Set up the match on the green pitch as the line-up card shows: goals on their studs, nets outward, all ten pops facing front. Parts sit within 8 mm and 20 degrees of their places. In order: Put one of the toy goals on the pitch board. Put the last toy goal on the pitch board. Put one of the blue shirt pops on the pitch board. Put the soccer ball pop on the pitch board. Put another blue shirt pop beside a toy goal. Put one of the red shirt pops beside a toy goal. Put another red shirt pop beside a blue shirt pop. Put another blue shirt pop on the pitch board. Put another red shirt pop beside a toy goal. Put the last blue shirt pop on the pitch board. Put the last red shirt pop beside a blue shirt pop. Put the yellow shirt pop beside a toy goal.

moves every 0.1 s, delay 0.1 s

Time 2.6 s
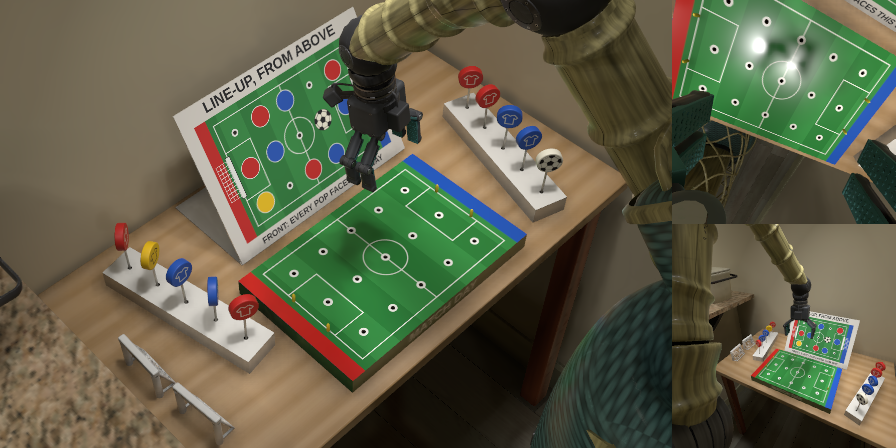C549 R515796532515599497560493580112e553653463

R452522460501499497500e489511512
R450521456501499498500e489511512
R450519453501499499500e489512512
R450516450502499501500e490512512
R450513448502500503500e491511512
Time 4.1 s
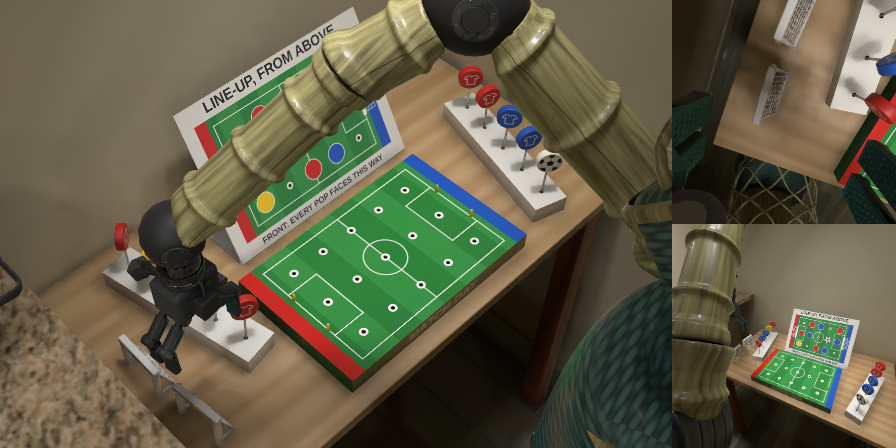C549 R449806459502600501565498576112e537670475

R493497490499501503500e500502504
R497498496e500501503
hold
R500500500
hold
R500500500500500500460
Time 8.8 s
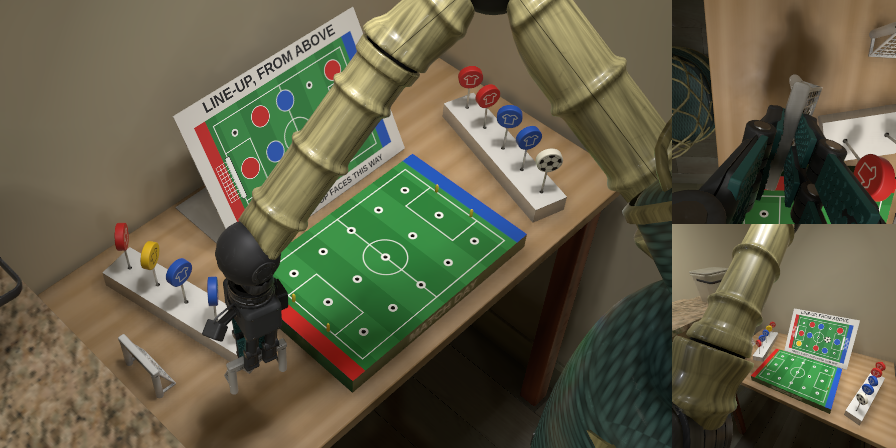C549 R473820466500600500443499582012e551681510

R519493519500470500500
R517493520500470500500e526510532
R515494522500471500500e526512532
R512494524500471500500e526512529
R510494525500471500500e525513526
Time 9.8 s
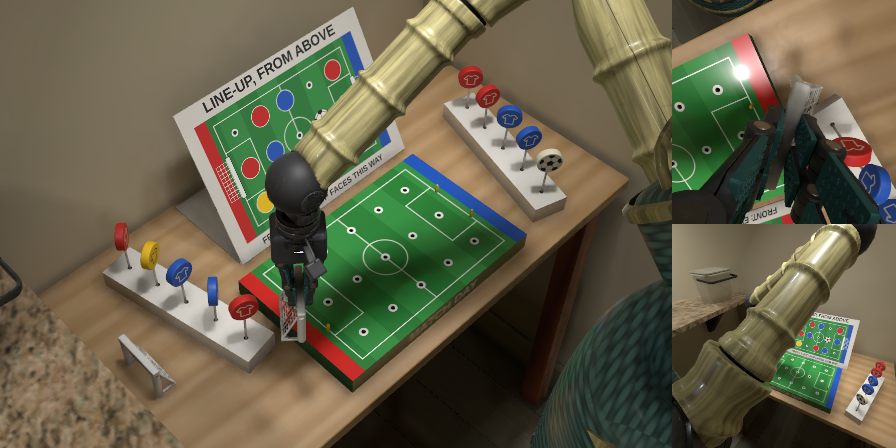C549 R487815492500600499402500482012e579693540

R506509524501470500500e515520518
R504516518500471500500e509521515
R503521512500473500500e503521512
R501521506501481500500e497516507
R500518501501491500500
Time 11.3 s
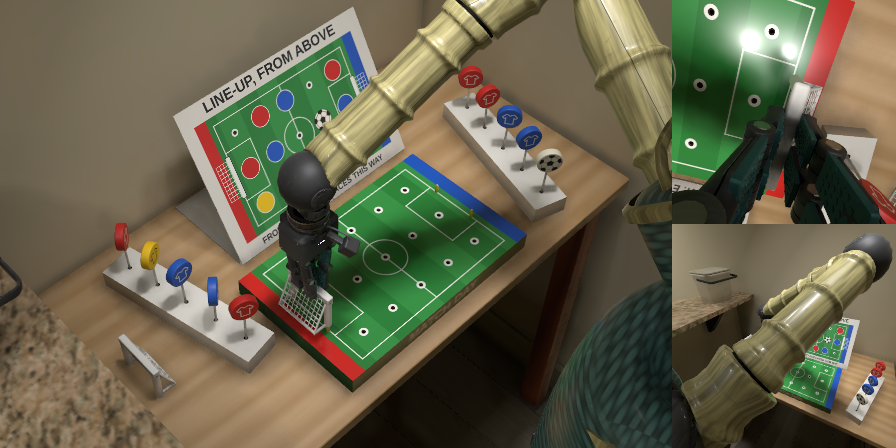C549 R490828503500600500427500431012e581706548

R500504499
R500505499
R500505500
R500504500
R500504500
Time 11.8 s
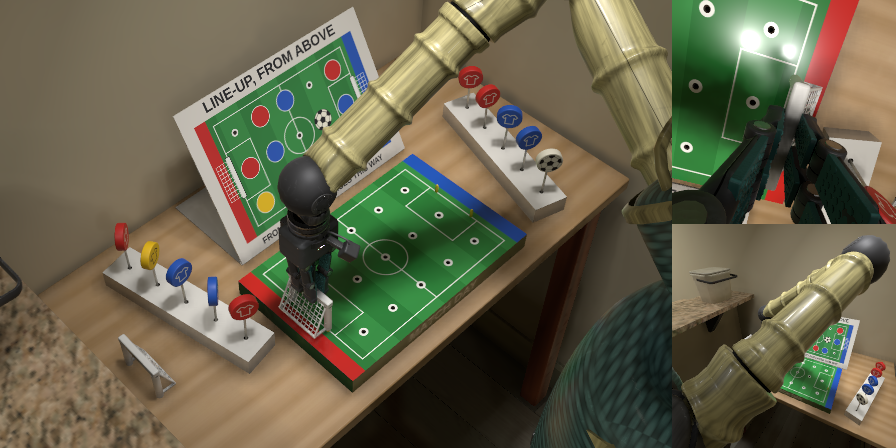C549 R490831503500600500427500431012e580707548

R500504499
R500504499
hold
R500501500
hold
hold
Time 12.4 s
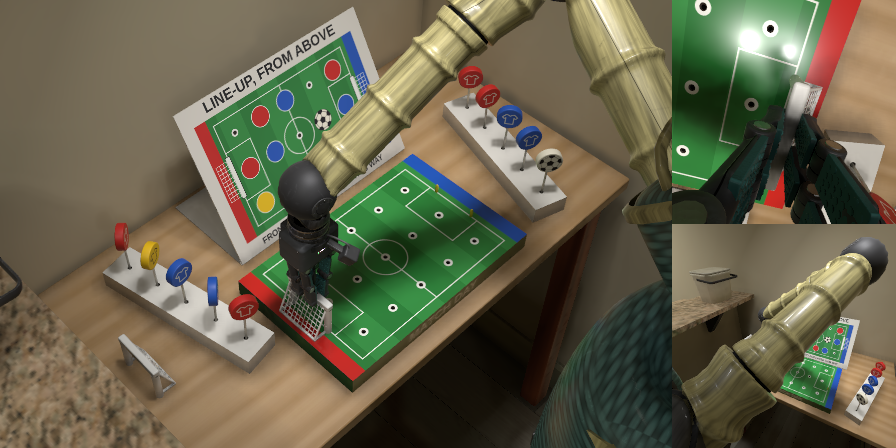C549 R490833503500600500427500431012e579708548

R500500500500500500523
hold
hold
hold
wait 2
R500494499
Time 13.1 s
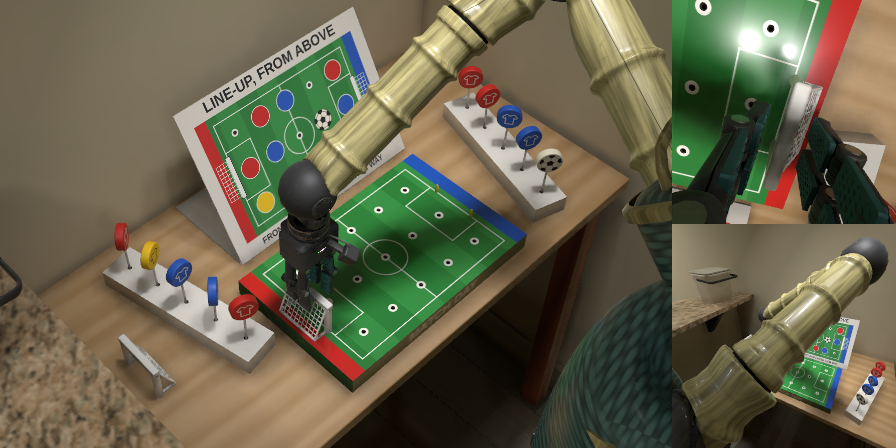C549 R490833503500600500427500431035e579708548

R500484499500501500500e508495501
R499476499500508500500
R496474499500520500500
R491475496500527500500
R485478494500529500500e492484488
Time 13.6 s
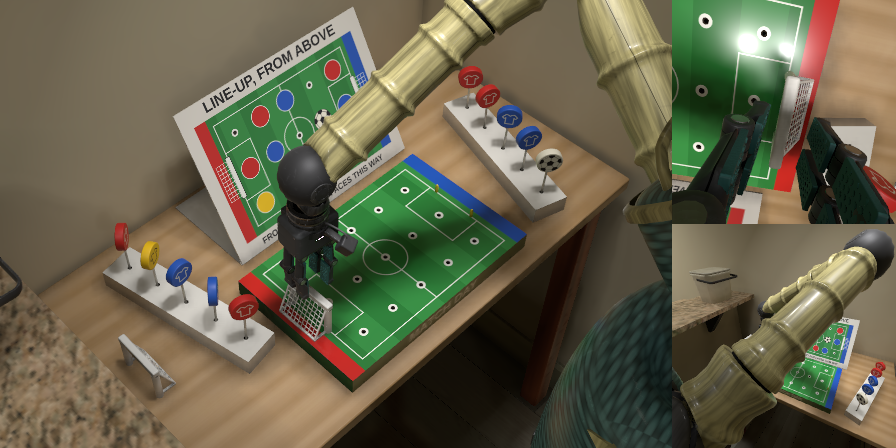C549 R489822502500600500415500447035e582700545

R480483493500530499500e486487487
R477488491499530499500e480488484
R475492490500530500500e477489483
R474496489500530500500
R474500490500529500500
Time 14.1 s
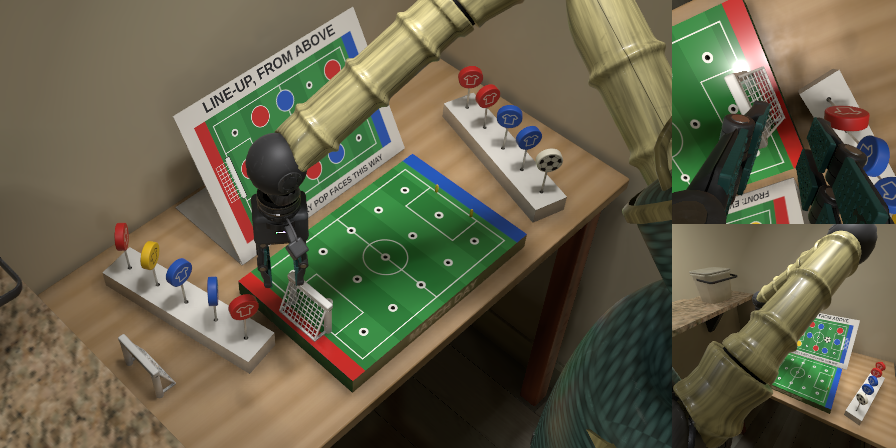C549 R477815498500600500400500503035e570694536

R474502490500529500500
R473502490500529501500e474496480
R473502490500529501500e475497480
R474503490500530500500e475497478
R474503490500530500500e475497477
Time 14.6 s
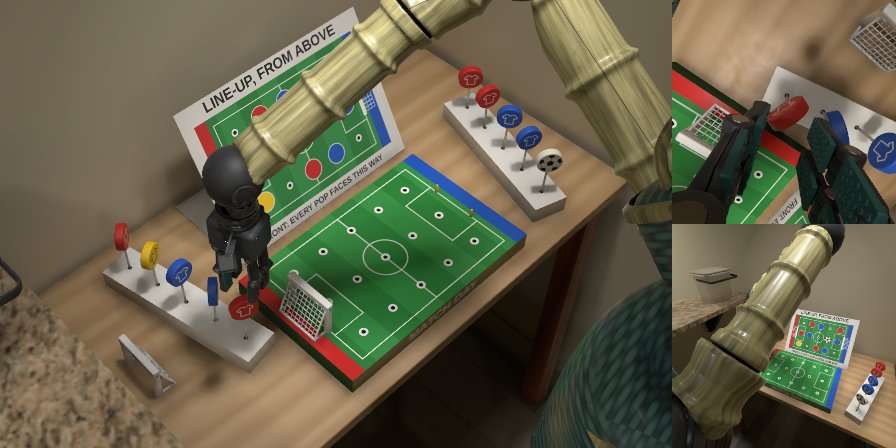C549 R462816493500600500417500556035e555692524

R474503490500529500500e475498477
R474503490500529500500e476498476
R474503490500530500500e476499475
R474503490501530501500e477500475
R473503490501529501500
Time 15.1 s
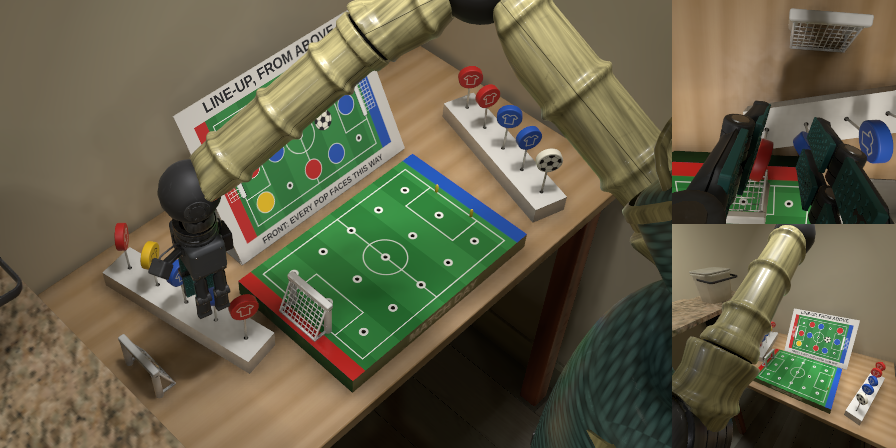C549 R448818487501600500462501592035e542692511

R474503490500529500500
R474504490500530500500
R474506491500530501500
R475508491500529501500e479508476
R476510491500529500500e479510477
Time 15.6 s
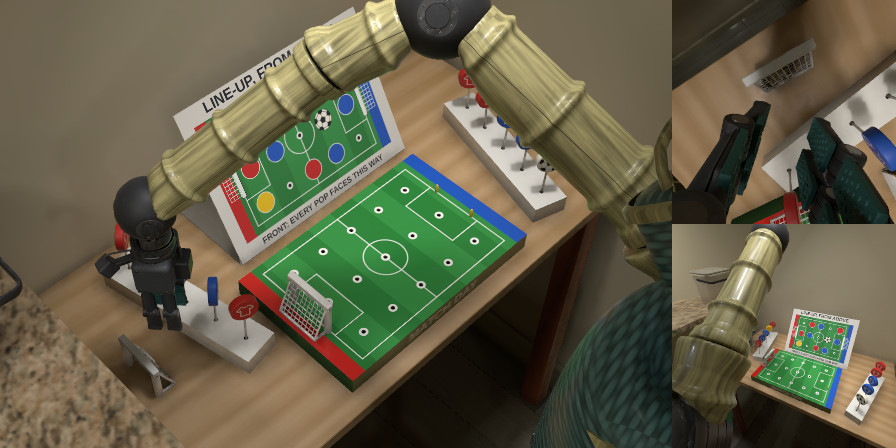C549 R433820482500600500518500598035e529694497

R478514491500529500500e479512477
R480517492501529500500e480513477
R485519494501528500500
R492519497500524501500
R497514499500516501500
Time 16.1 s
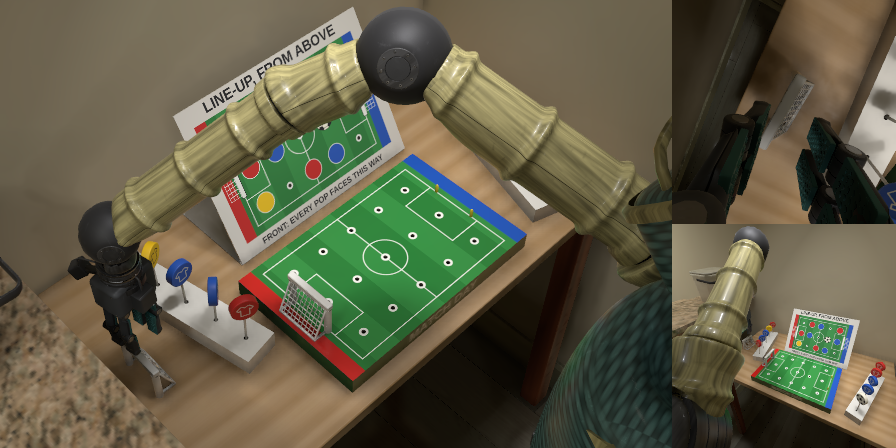C549 R422829478501600500567499575035e519702485

R499506500
R500501499500501500500
hold
hold
R500506500500500500493
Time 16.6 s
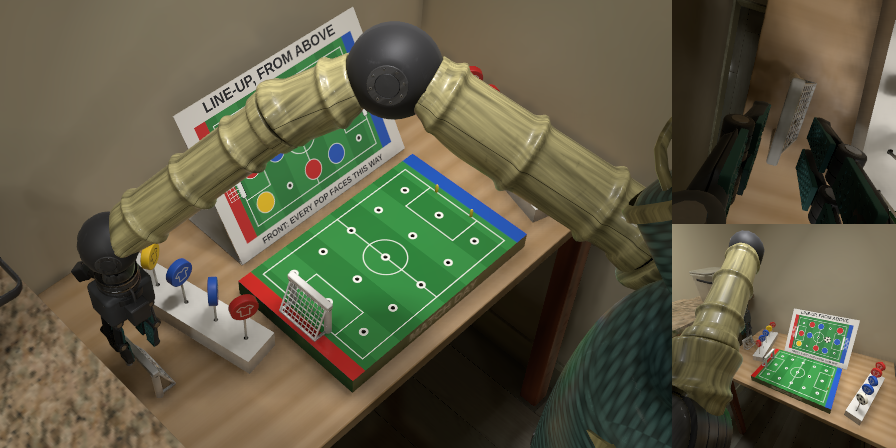C549 R422832478500600500574500568035e518702484

R500512500
R500517500500501500500
R500518500
R501515500
R501509500
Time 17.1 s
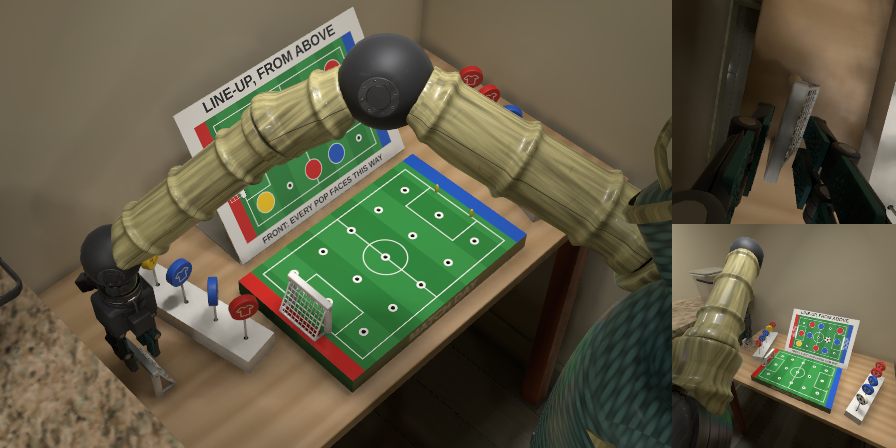C549 R422840478501600500574500567028e516706484

R500504500
hold
hold
R500499500500500501480
hold
hold
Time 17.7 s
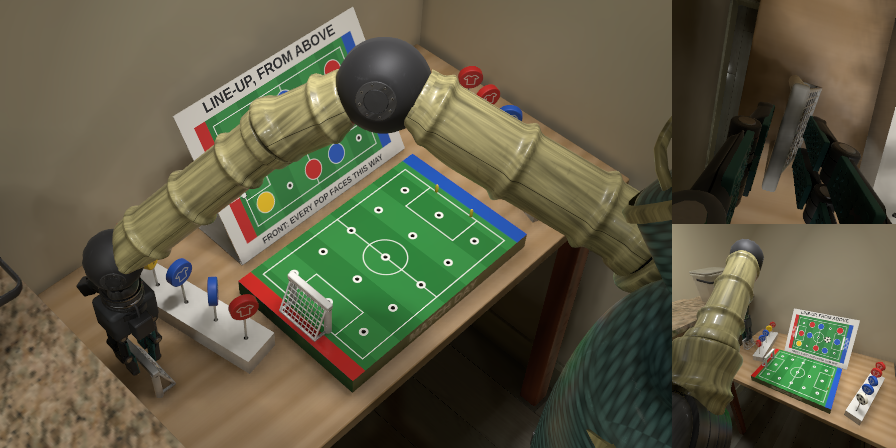C549 R422841478500600500574500567028e515708484

hold
R500499499
R501490499500500500496
R501477500e507487502
R500462500e511480502
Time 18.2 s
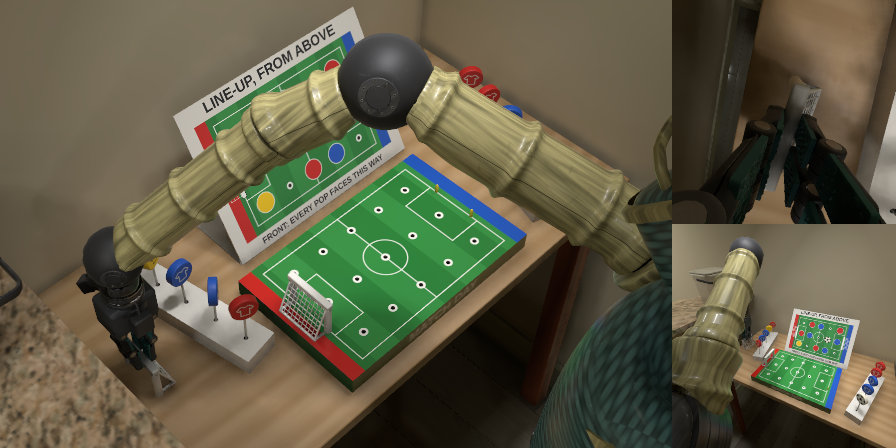C549 R422837478499600500574500567012e517704484

R500453500e514474500
R501448501e516471499
R503446502500499499500e518471500
R510448507e522469504
R519453512e527468509
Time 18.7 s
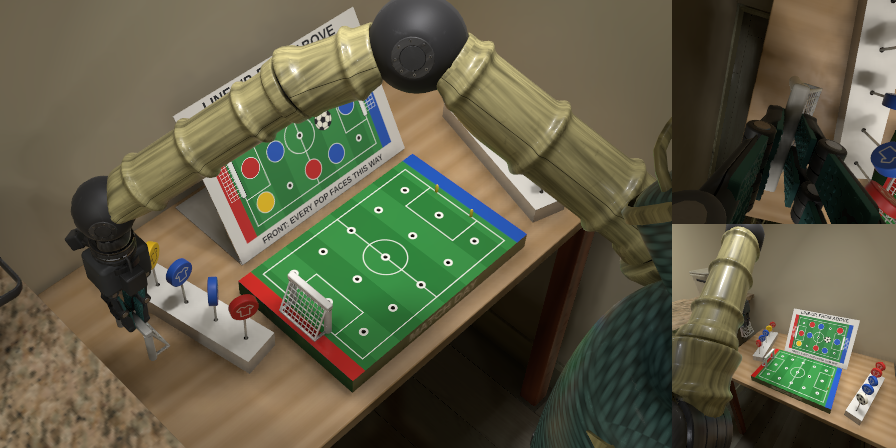C549 R424809479500600500574500567012e527688484

R531466520e531469515
R540480526e534473519
R544493529e533478522
R545502530e531483522
R546506530e531486522
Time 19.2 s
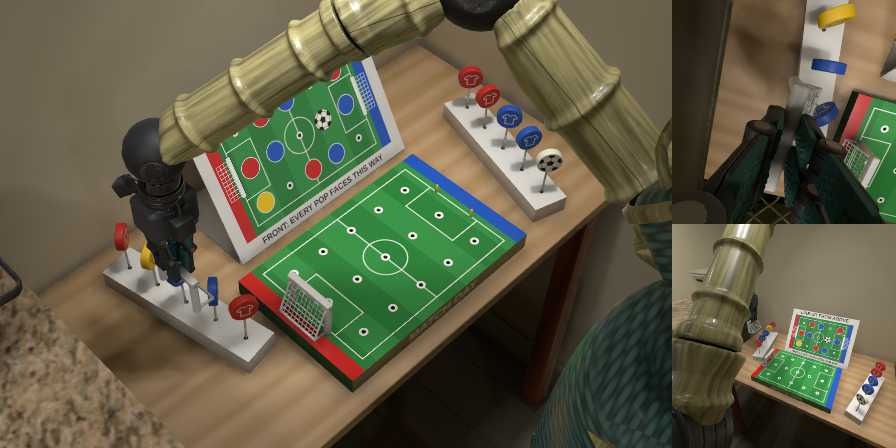C549 R445799493499600500574501567012e545674494

R546507530e531488521
R546506530e531488520
R546506530500499499500e531490520
R546506530e531491519
R545507530e531493519
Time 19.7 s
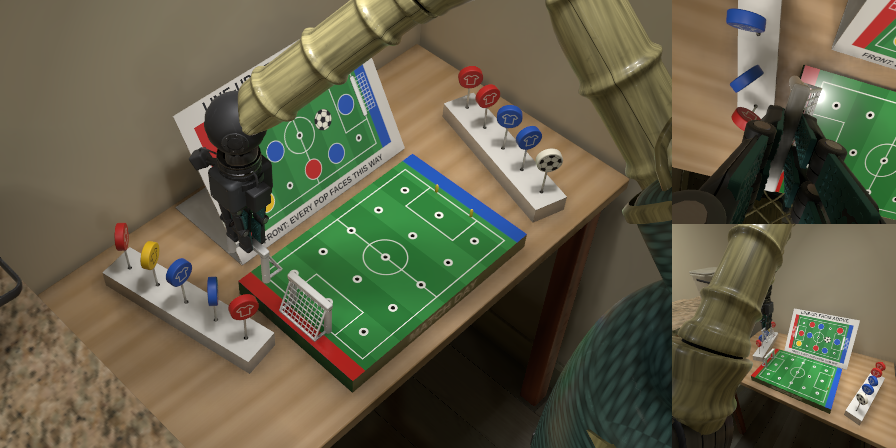C549 R471803510500600500573500568012e563668506

R545506530e532493518
R546507530e533494518
R545506529e533495517
R545506529e534497517
R545506530e534498516
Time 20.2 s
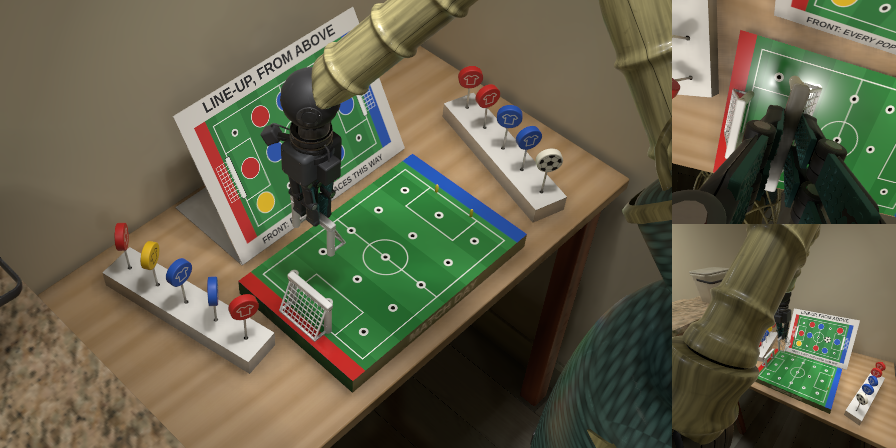C549 R496807526500600500573500568012e582665516

R545506530e534498515
R545506529501499500500e535499514
R545506529
R545507529
R545506530500500499500e536503513
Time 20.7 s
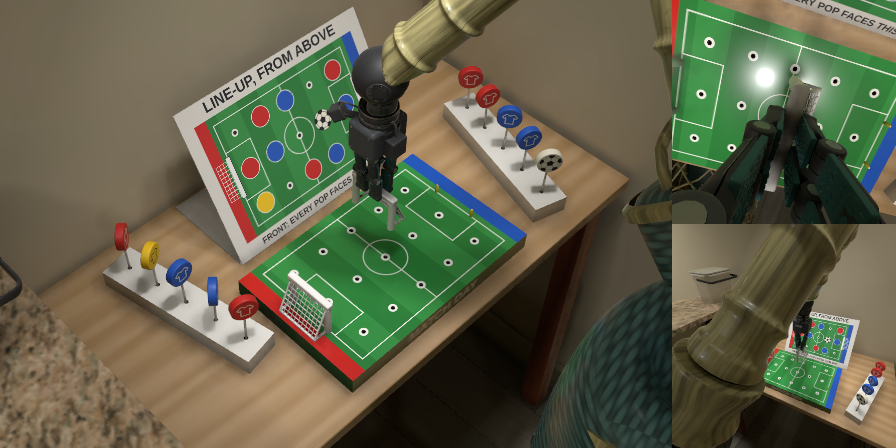C549 R522811543499600500573501569012e602665524

R545506530e538505514
R545506530e537505512
R545509529e535506510
R543511528e532508510
R538518525e523511511
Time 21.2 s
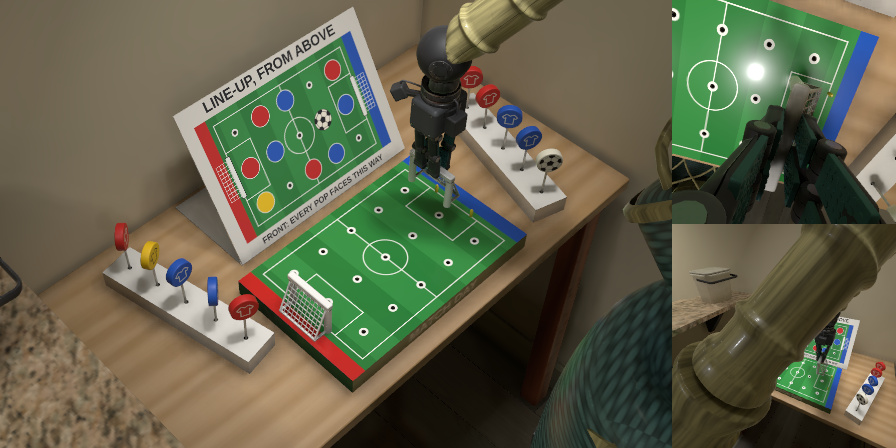C549 R547816559499600499573501569012e623669532

R531524521e513513511
R518525512e500512510
R505520504
R500510499501499500500
R499502498
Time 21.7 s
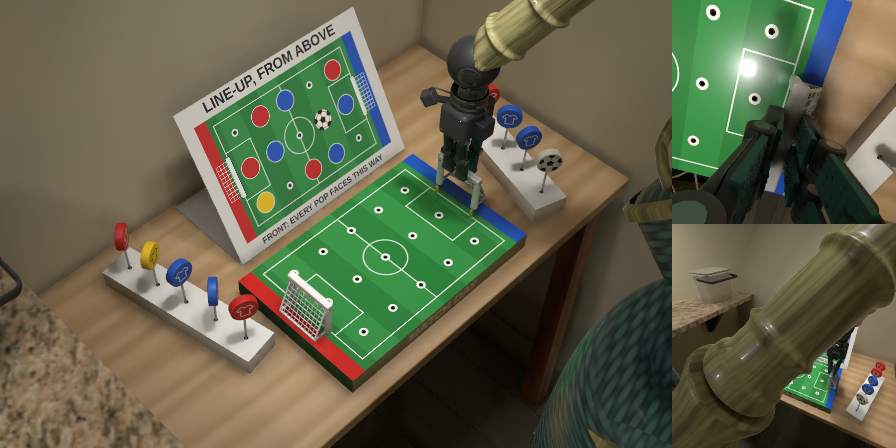C549 R556827565500600500572500569012e625674537

R500499499500500500500
hold
hold
R498501500
R498502501
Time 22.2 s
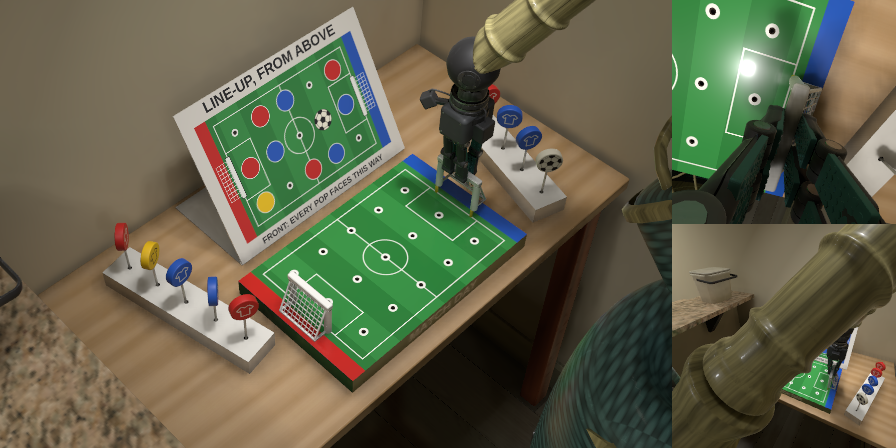C549 R556827565500600500572500569012e624675537

R498503501
R499504500
R500504499
R500504499
R500504500
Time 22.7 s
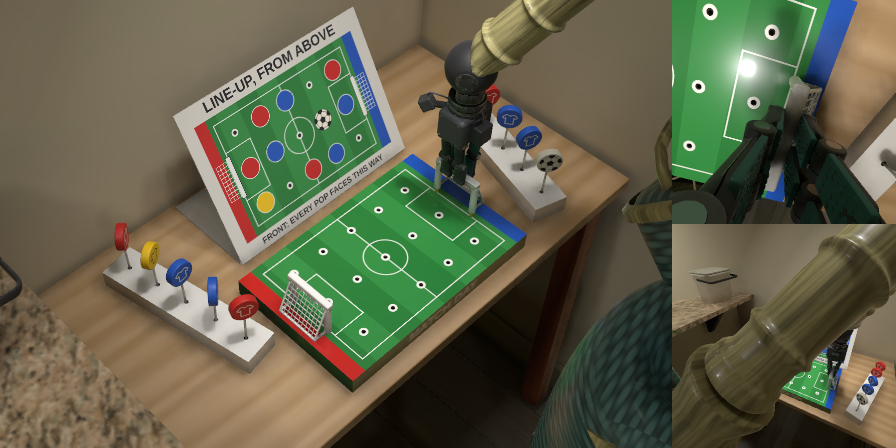C549 R555829565500600500572500569012e622676538

R499504500
R499504500
R500504499
R500504499
R500504499
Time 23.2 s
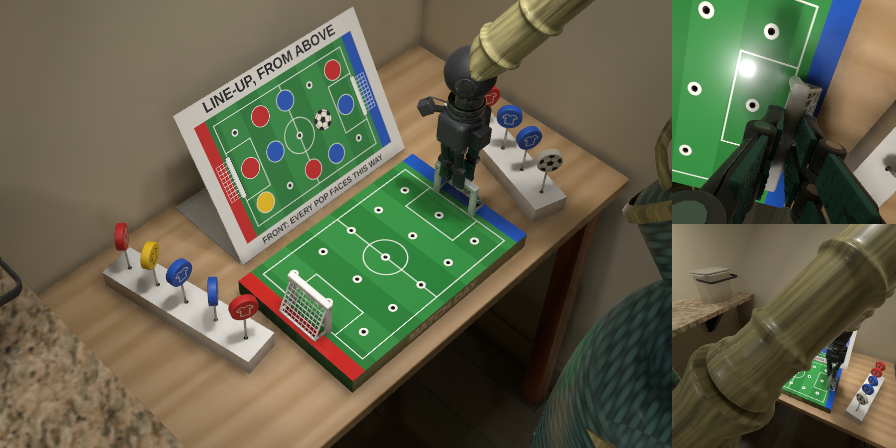C549 R555832565500600500572500569012e621677539

R500502500
hold
hold
R500501500500501500523
hold
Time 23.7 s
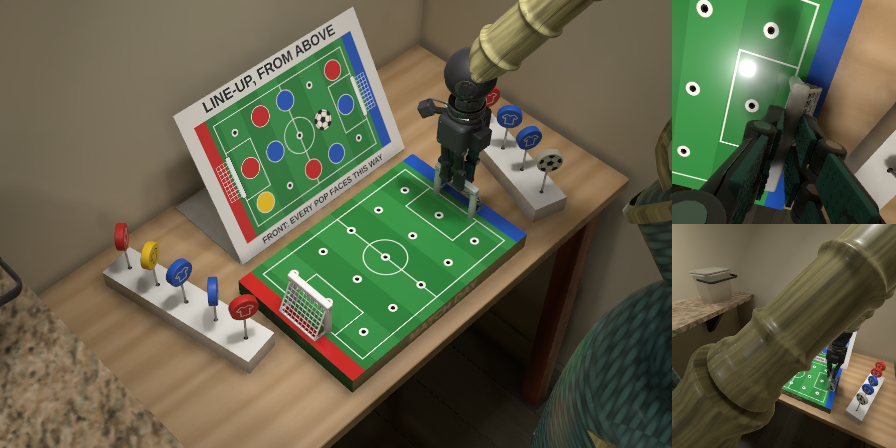C549 R555832566500600500573500569015e621677539

hold
hold
R500493499
R500484499501501500500
R502478501501508500500e509487489
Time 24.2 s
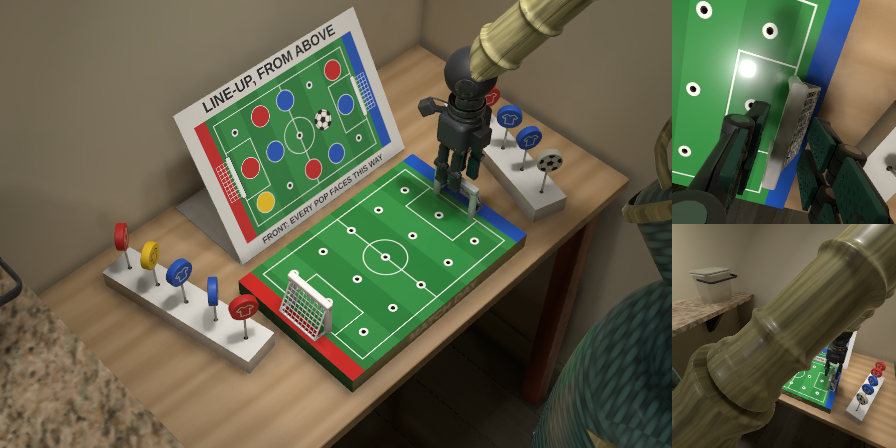C549 R555831566500600500573500568035e621677539

R506479503501519501500e506483486
R510483506502527501500e498480483
R514487509502530501500
R516491510503530501500
R518493511503530500500
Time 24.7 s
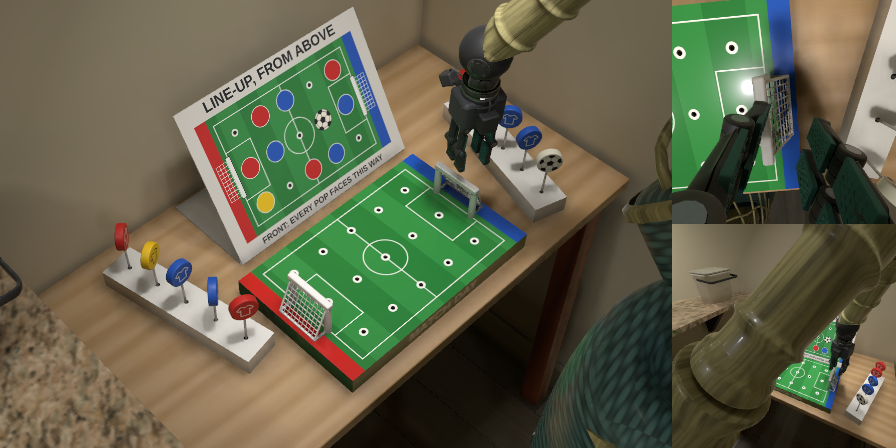C549 R561821569498600504595500531035e622668530

R518495511503529500500
R518496512503529500500e485490487
R519497512503530499500
R520498512502529499500
R519498512502529499500
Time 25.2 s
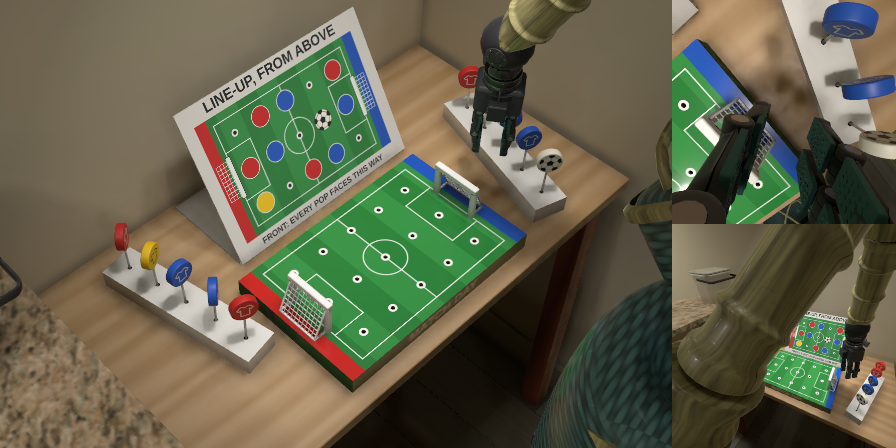C549 R572819576503600509595500469035e611660521

R519498511503529498500
R519498511503529497500e475498492
R519498511502530497500
R520499512502530498500
R519499512502529498500
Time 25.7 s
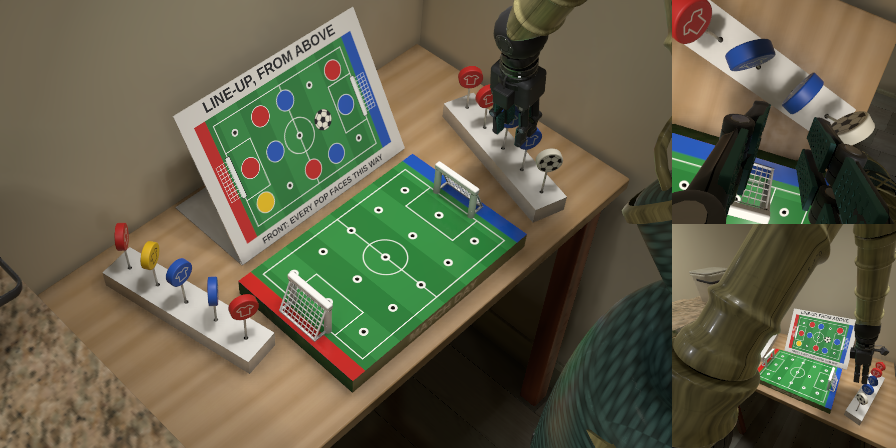C549 R583818583512599509563500422035e600659518

R518498511502527497500
R516498509501525497500
R511498506501518498500
R505500503501508499500
hold
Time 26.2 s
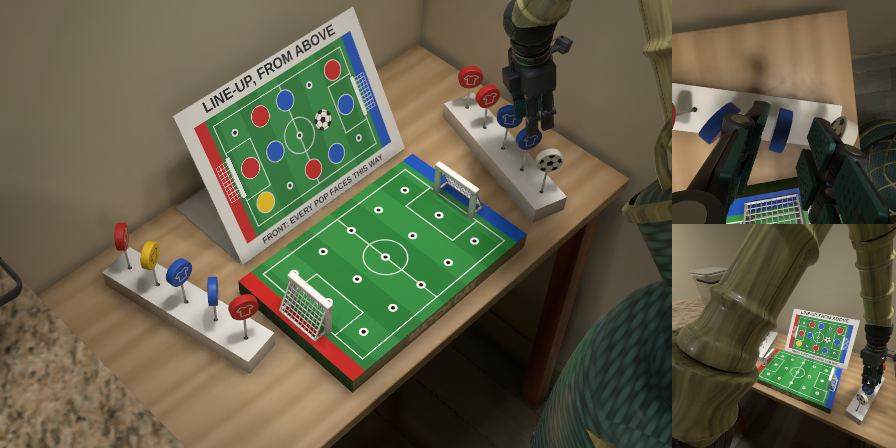C549 R590818587518598506530500405035e592662517

R500499499
hold
hold
hold
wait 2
R500505499500501500493e502503504
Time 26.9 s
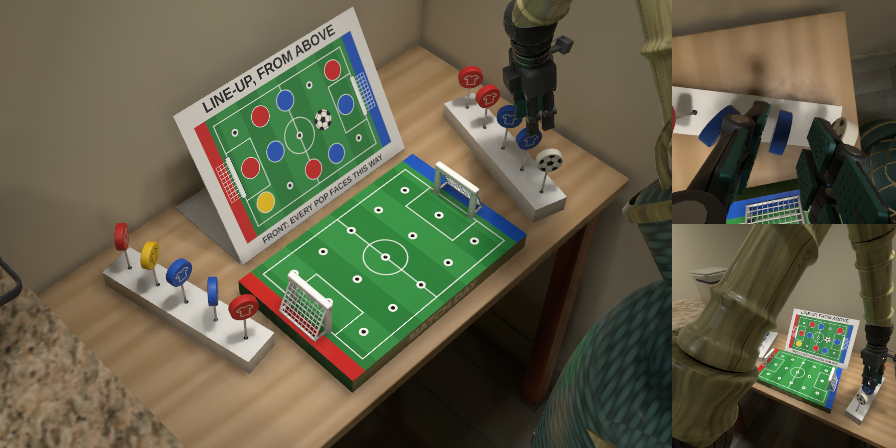C549 R590818587518598506530500405035e591661517

R501511499
R501518500
R500522501
R499522500
R499519499
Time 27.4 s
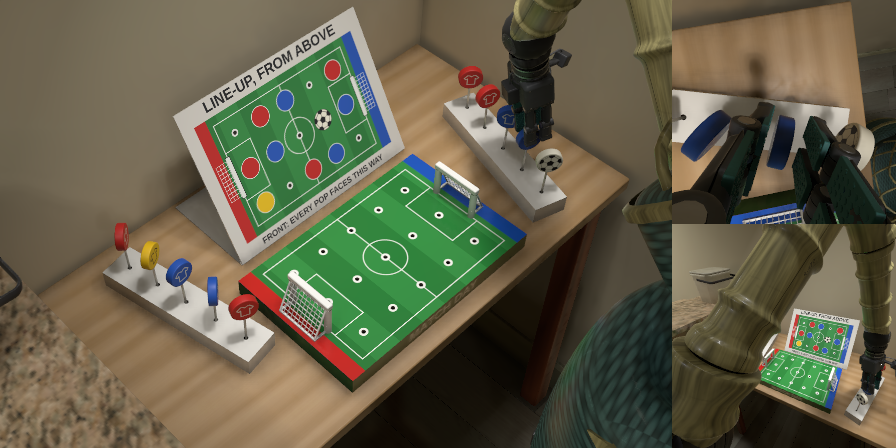C549 R590828588518598506529500404028e589668523

R500513499500501500500
R500508499
hold
hold
R500499499500500500483
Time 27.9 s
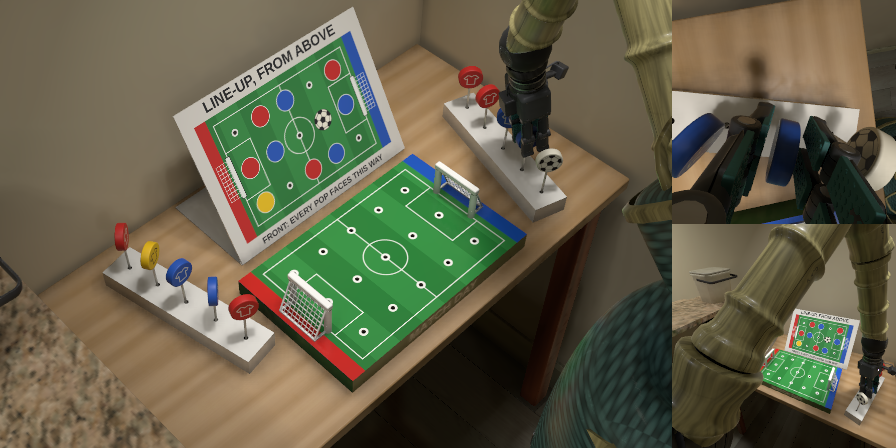C549 R590832587518598505528500404028e587671525

hold
R500500500
hold
R500498500
R500489499
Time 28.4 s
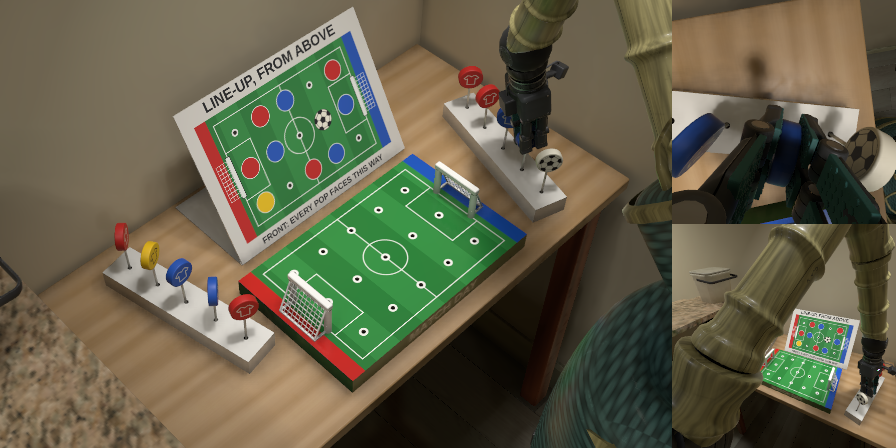C549 R590832587518598505528500404014e587671525

R500478499500499500500
R499464498500498500500e513477481
R498454496500497500500e515471474
R492451489500494499500e511469467
R485455480500492499500e506470462
